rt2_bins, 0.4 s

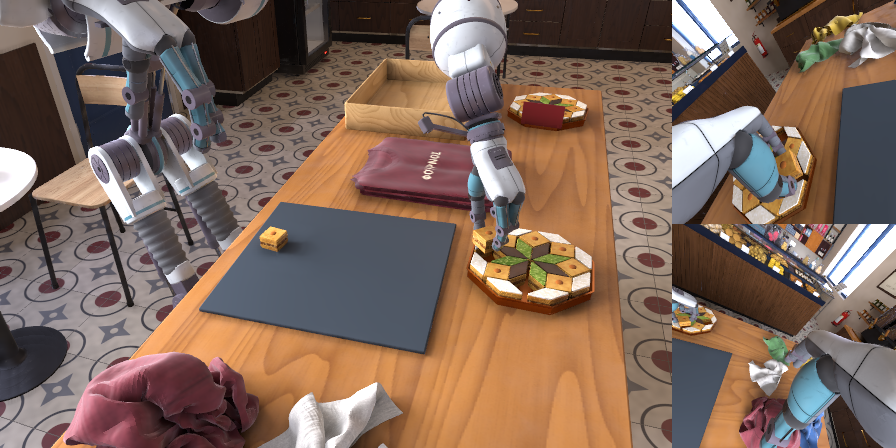R 573 -391 406, 0 0 -100, 100 0 0, 119, tips 21 -14 152, 30 130 154, 6 130 155. L 812 61 75, 0 0 -100, -86 51 0, 21, tips 22 -28 154, 23 -84 155, 9 -54 82. Base. Camera 1122 -764 652, -53 65 -54, 79 61 -5

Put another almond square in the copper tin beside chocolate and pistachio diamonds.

0 128 128 128 128 128 128 0 128 128 128 128 128 128 128 128 128 131 128 128 127 128 130 242 128 128 128 128 128 128 128 128 128 128 128 128
